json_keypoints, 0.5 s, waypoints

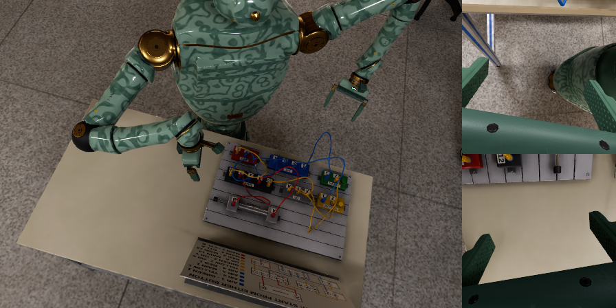R 331 -172 1063, 6 16 -99, 95 -30 1, 110. L 180 424 954, 43 -39 -81, -67 -74 1, 110. Base. Camera 768 -259 2083, -39 17 -90, 23 97 9
{"right": {"points": [324.5, -190.8, 1181.7, 269.4, -152.2, 1063.0, 393.2, -191.4, 1063.8]}, "left": {"points": [128.6, 470.9, 1051.5, 136.9, 375.2, 954.5, 223.8, 472.0, 953.7]}, "base": [0.0, 0.0, 0.000]}

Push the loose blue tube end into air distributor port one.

{"done": true}
